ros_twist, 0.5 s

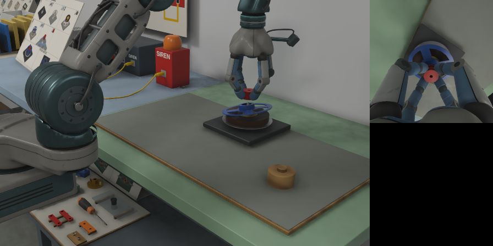R 584 -200 963, 0 0 -100, -97 25 0, 24, tips 0 -22 157, 22 0 157, 0 20 157, -21 0 157. Base. Camera -233 -875 1308, 62 69 -38, 75 -67 0

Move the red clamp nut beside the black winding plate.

twist: {linear: {x: -0.204, y: 0.000, z: -0.004}, angular: {x: 0.01, y: -0.01, z: -0.44}}
gripper: {position: 0.009}
thumb: {thumb_x: 0.000, thumb_y: 0.000, thumb_z: 0.000}
index: {index_x: 0.000, index_y: 0.000, index_z: 0.000}
middle: {middle_x: 0.000, middle_y: 0.000, middle_z: 0.000}
ring: {ring_x: 0.000, ring_y: 0.000, ring_z: 0.000}
cmd_vel: {linear: {x: 0.000, y: 0.000}, angular: {z: 0.000}}
